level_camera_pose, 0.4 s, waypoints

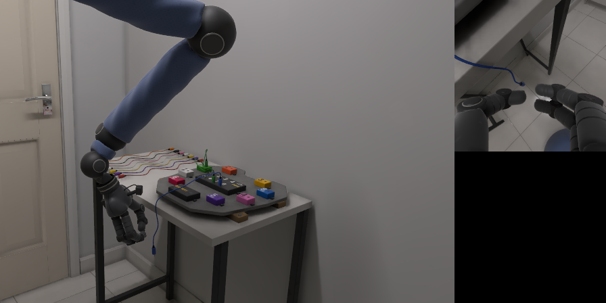R -226 588 1119, 47 87 16, -7 22 -97, 14, tips 0 -18 158, 15 17 160, -15 18 161. Base. Camera 1335, 2 27 96, 100 -6 0
R443647530547587516493522403014t500500500i500500500m500500500 B500500500

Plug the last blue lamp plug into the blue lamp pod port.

R444664530546587516492522403013
